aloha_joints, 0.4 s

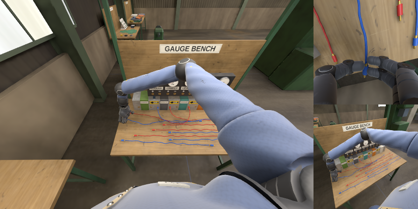R joints 83 5 -110 86 -61 -8 19, 728 191 80, 7 13 -99, -88 48 0, 5, tips 0 -14 158, 15 12 159, -15 14 160. Torso joints 916. Base. Camera 138 -13 881, 67 -9 -74, -14 -99 0
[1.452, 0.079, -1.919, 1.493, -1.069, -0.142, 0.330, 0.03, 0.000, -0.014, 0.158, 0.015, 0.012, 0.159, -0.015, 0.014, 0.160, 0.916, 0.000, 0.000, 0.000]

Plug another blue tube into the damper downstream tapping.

[1.429, 0.129, -1.847, 1.539, -1.158, -0.246, 0.767, 0.00, 0.000, -0.005, 0.153, 0.015, 0.004, 0.155, -0.015, 0.004, 0.156, 0.918, 0.000, 0.000, 0.000]
